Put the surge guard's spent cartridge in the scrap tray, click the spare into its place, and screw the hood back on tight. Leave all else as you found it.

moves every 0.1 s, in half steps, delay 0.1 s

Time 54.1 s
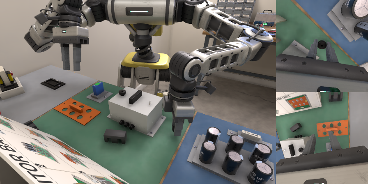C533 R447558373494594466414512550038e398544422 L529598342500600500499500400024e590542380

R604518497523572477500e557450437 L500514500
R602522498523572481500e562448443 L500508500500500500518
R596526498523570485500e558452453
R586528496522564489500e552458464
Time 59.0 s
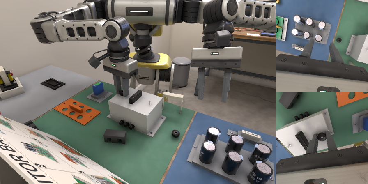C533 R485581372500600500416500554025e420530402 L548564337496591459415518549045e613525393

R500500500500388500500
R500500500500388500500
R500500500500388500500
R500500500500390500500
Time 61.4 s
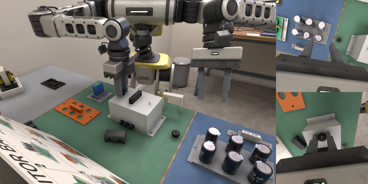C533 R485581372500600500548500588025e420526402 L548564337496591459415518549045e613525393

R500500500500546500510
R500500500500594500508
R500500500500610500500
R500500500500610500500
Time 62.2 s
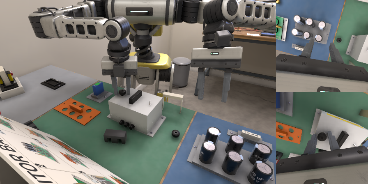C533 R485581372500600500599500490033e420527402 L548564337496591459415518549045e613525393

R500500500500612500500
R500500500500612500500
R500500500500610500500
R500500500500610500500
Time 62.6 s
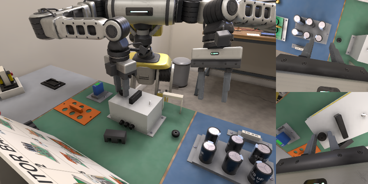C533 R485581372500600500559501419033e420528402 L548564337496591459415518549045e613525393

R500500500498610500500
R500500500498612500500
R500500500500612500500
R500500500500610500500e500498500
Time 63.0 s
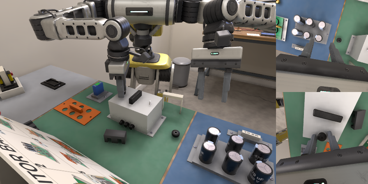C533 R485581372500600500480500402033e420528402 L548564337496591459415518549045e613525393

R500500500500610500500
R500500500500612500500
R500502500500612500500
R500500500500610500500
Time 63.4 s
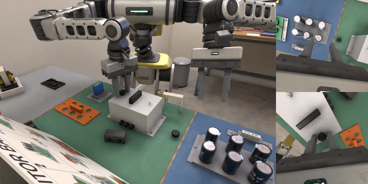C533 R485581372500600500414500449033e420529402 L548564337496591459415518549045e613524393

R500500500500610500500
R500500500500610500500
R500500500500612500500
R500500500500612500500
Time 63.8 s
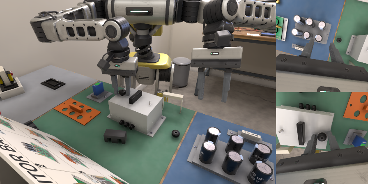C533 R485581372500600500404500530033e420530402 L548564337496591459415518549045e613524393

R500500500500610500500
R500500500500610500500
R500500500500612500500
R500500500500596500467
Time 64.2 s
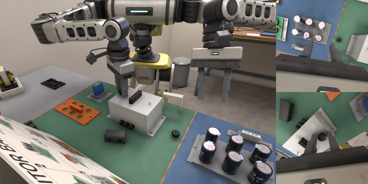C533 R485581372500600500458500591033e420532403 L548564337496591459415518549045e613524393

R500500500500518500500
R500500500500436500500
R500500500500396500500
R500500500500388500500
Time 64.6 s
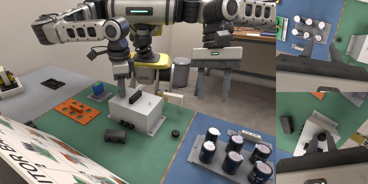C533 R485581372500600500473500596024e420532403 L548564337496591459415518549045e613524393

R500500500500388500500
R500500500500390500500
R500500500500390500500
R500500500500388500500
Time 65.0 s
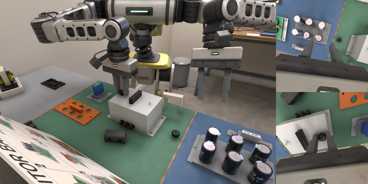C533 R485581372500600500411500545024e420531402 L548564337496591459415518549045e613524393

R500500502500388500500
R500500502500390500500
R500500502500390500500
R500500500500388500500
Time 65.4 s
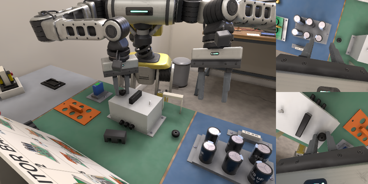C533 R485581372500600500407500464024e420529402 L548564337496591459415518549045e613524393

R500500500500388500500
R500500500500388500500
R500500500500388500500
R500500500500390500500
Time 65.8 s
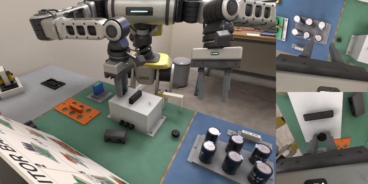C533 R485581372500600500465500406024e420528402 L548564337496591459415518549045e613524393

R500500500500390500500
R500500500500388500500
R500500500500388500500
R500500500500390500500
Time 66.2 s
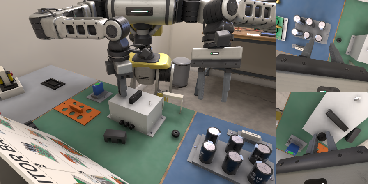C533 R485581372500600500546500411024e420527402 L548564337496591459415518549045e613524393

R500500500500390500500
R500500500500388500500
R500500500500388500500
R500500500500390500500
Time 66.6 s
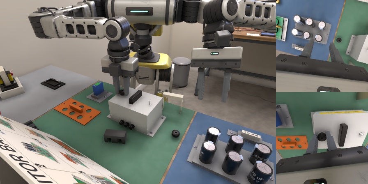C533 R485581372500600500597500474024e420526402 L548564337496591459415518549045e613524393

R500500500500390500500
R500500500500388500500
R500500500500388500500
R500500500500396500500
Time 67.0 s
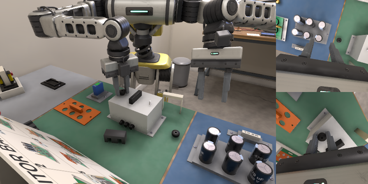C533 R485580372500600500584500554024e419526402 L548564337496591459415518549045e613524393

R500500500500436500500
R500500500500478500500
R500500500500496500500
hold
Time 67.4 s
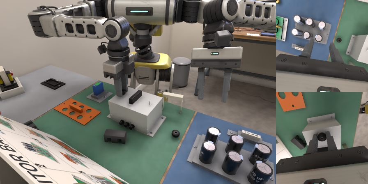C533 R485580372500600500548500588024e419526402 L548564337496591459415518549045e613524393

R500500500500508500510
R500500500500546500508
R500500500500588500500
R500500500500608500500
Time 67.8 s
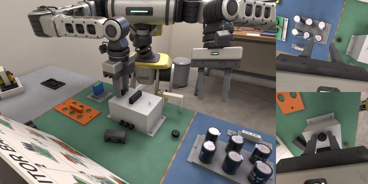C533 R485580372500600500560500580032e419526402 L548564337496591459415518549045e613524393

R500500500500610500500
R500500500500610500500
R500500500500610500500
R500500500500612500500
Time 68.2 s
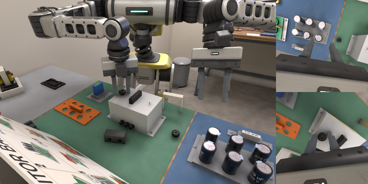C533 R485580372500600500599500511032e420526402 L548564337496591459415518549045e613524393

R500500500500612500500
R500500500500610500500
R500500500500610500500
R500500500500612498500
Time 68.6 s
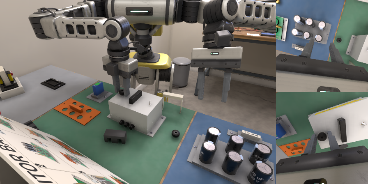C533 R485580372500600500575500434032e420527402 L548564337496591459415518549045e613524393

R500500500500612498500e500500500
R500500500500610500500
R500500500500610500500
R500500500500612500500
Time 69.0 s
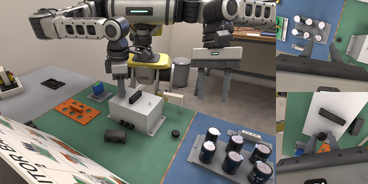C533 R485580372500600500501500400032e420528402 L548564337496591459415518549045e613524393

R500500500500612500500
R502500500500610500500
R500500500500610500500
R500500500500610500500
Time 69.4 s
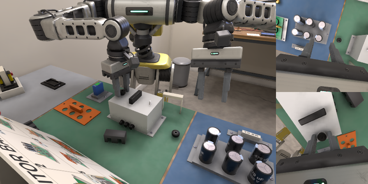C533 R485580372500600500426500432032e420529402 L548564337496591459415518549045e613524393

R500500500500612500500
R500500500500612500500
R500500500500610500500
R500500500500610500500
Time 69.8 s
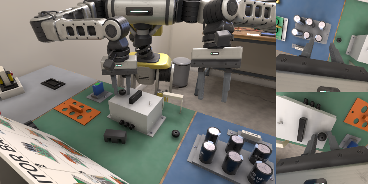C533 R485580372500600500400500510032e420530402 L548564337496591459415518549045e613524393

R500500500500612500500
R500500500500612500500
R500500500500610500500
R500500500502610500500e500500500
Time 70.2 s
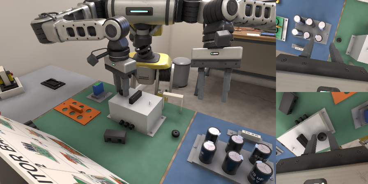C533 R485580372500600500440500580032e420531402 L548564337496591459415518549045e613524393

R500500500502596500467
R500500500500518500500
R500500500500436500500
R500500500500396500500
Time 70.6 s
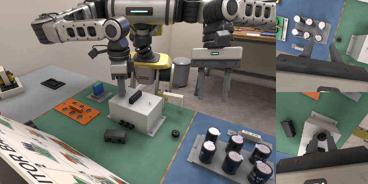C533 R485580372500600500490500600024e420531402 L548564337496591459415518549045e613524393

R500500500500388500500
R500500500500388500500
R500500500500390500500
R500500500500390500500
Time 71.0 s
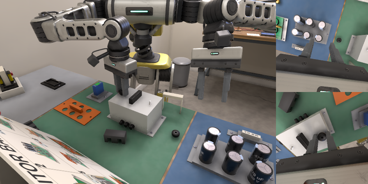C533 R485580372500600501422500562024e420530402 L548564337496591459415518549045e613524393

R500500500500388500500
R500500500500388500500
R500500500500390500500
R500500500500390500500
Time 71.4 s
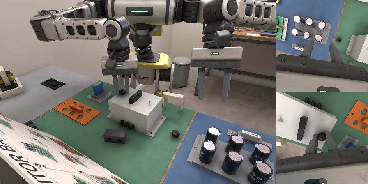C533 R485580372500600500401500483024e420529402 L548564337496591459415518549045e613524393

R500500500500388500500
R500500500500388500500
R500500500500390500500
R500500500500390500500
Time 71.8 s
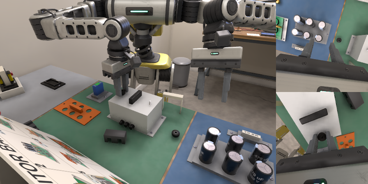C533 R485580372500600500446500416024e420528402 L548564337496591459415518549045e613524393

R500500500500388500500
R500500500500388500500
R500500500500388500500
R500500500502390500500
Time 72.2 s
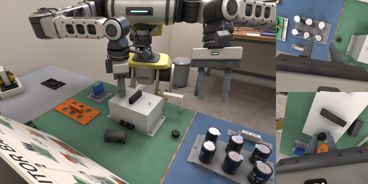C533 R485580372500600500526500403024e420527402 L548564337496591459415518549045e613524393

R500500500500390500500
R500500500500388500500
R500500500500388500500
R500500500500390500500
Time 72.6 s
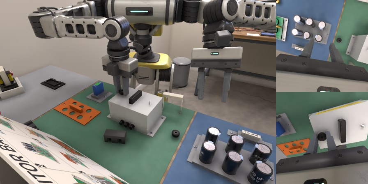C533 R485580372500600500589500455024e420526402 L548564337496591459415518549045e613524393

R500500500500390502500
R500500500500388500500
R500500500500388500500
R500500500500388502500
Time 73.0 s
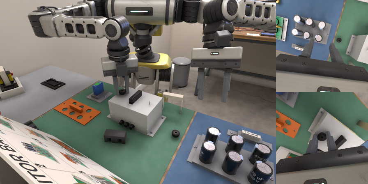C533 R485580372501600500593499536024e419526402 L548564337496591459415518549045e613524393

R500500500500396500500
R500502500500436500500
hold
R500502500500496500500
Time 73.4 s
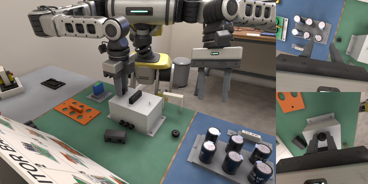C533 R485580372500600500549500587024e420525402 L548564337496591459415518549045e613524393

hold
hold
R500502500500546500510
R500502500500594500509
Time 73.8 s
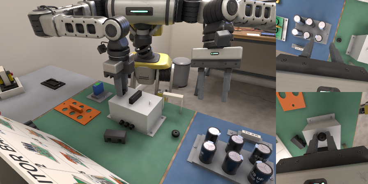C533 R485580372500600500548500588024e420525402 L548564337496591459415518549045e613524393

R500500500500612500500
R500498500500612500500
R500500500500610500500
R500500500500610500500
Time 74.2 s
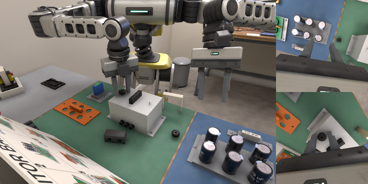C533 R485580372500600500595500531033e420526402 L548564337496591459415518549045e613524393

R500500500500610500500
R500500500500612500500
R500500500500612500500
R500500500500610500500
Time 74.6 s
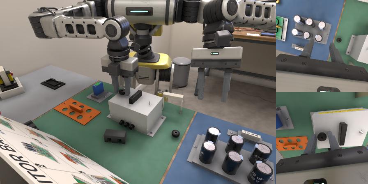C533 R485580372500600500587500450033e420527402 L548564337496591459415518549045e613524393

R500500500500610500500
R500500500500612500500
R500500500500612500500
R500500500500610500500
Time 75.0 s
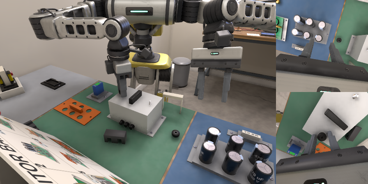C533 R485580372500600500521500402033e420528402 L548564337496591459415518549045e613524393

R500500500500610500500e500498500
R500500500500610500500
R500500500500612500500
R500502500500612500500
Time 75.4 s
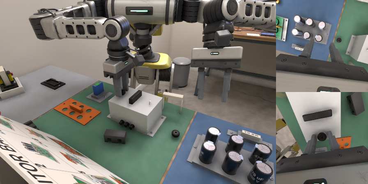C533 R485580372500600500442500418033e420528402 L548564337496591459415518549045e613524393

R500500500500610500500
R500500500500610500500
R500500500500612500500
R500500500500612500500
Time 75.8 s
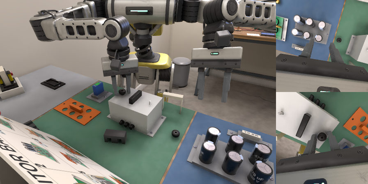C533 R485580372500600500401500488033e420529402 L548564337496591459415518549045e613524393

R500500500500610500500
R500500500500610500500
R500500500500610500500
R500500500500612500500
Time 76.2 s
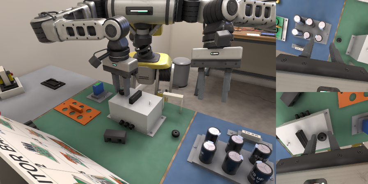C533 R485580372500600500425500566033e420531402 L548564337496591459415518549045e613524393

R500500500500612500500
R500500500500596500467e502496498
R500500500500518500500
R500500500500434500500
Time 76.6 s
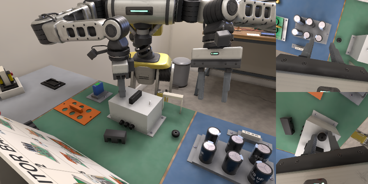C533 R485580372500600500494500600028e420531402 L548564337496591459415518549045e613524393

R500500500500396500500
R500500500500390502500
R500500500500390502500
R500500500500388500500
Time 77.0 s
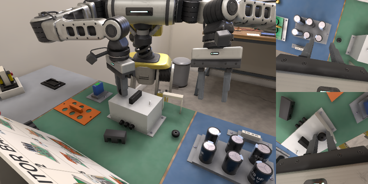C533 R485580372500600500436500577024e420530402 L548564337496591459415518549045e613525393

R500498500500388500500
R500498500500388500500
R500500500500390500500
R500500500500390500500
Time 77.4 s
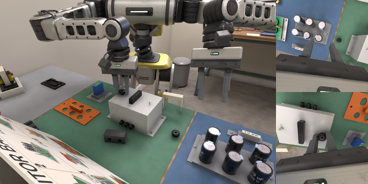C533 R485580372500600500400500504024e420529402 L548564337496591459415518549045e613525393

R500500500500388500500
R500500500500388500500
R500500500500390500500
R500498500500390500500
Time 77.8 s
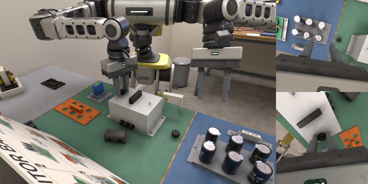C533 R485580372500600500430500429024e420528402 L548564337496591459415518549045e613525393

R500500500500388500500
R500500500500388500500
R500500500500388500500
R500500500500388500500
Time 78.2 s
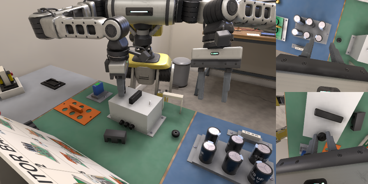C533 R485580372500600500505500400024e420527402 L548564337496591459415518549045e613525393

R500500500500390500500
R500498500500390500500
R500500500500388500500
R500500500500388500500
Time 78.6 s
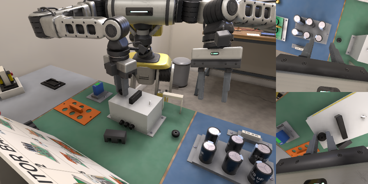C533 R485580372500600500578500437024e420526402 L548564337496591459415518549045e613525393

R500500500500390500500
R500500500500390500500
R500500500500388500500
R500500500500388500500
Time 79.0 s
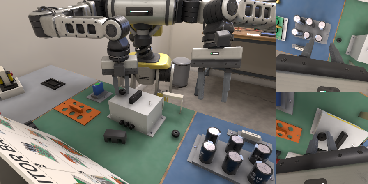C533 R485580372500600500599500515024e420526402 L548564337496591459415518549045e613525393

R500500500500390500500
R500500500500396500500
R500500500500434500500
hold
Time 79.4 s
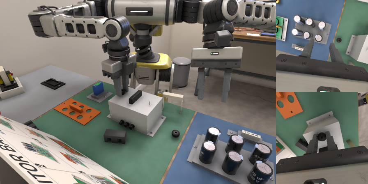C533 R485580372500600500557500582024e420525402 L548564337496591459415518549045e613525393

hold
R500500500500500500500
R500500500500508500510
R500500500500544500509
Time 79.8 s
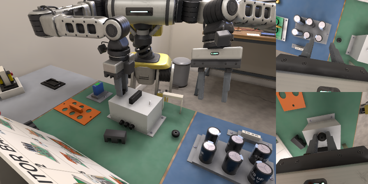C533 R485580372500600500548500588024e420525402 L548564337496591459415518549045e613525393

R500500500500584500500
R500500500500604500500
R500500500500608500500
R500500500500608500500
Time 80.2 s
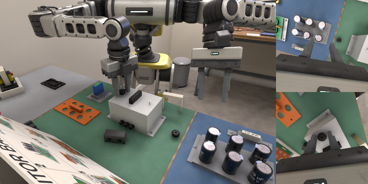C533 R485580372500600500586500552033e420526402 L548564337496591459415518549045e613525393

R500500500500606500500
R500500500500606500500
R500500500500608500500
R500500500500608500500
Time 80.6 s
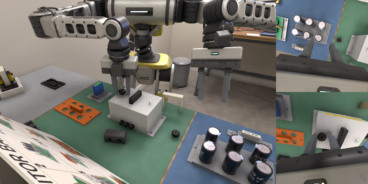C533 R485580372500600500597500474033e420526402 L548564337496591459415518549045e613525393

R500500500500606500500
R500500500500606500500
R500500500500608500500
R500500500500608500500
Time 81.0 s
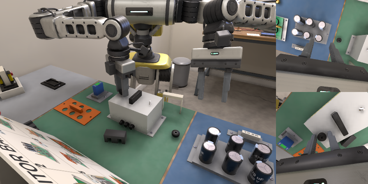C533 R485580372500600501548501412033e420527402 L548564337496591459415518549045e613525393

R500500500498606500500
R500500500498606500500e500498500
R500500502500592500467
R498498500500518500500
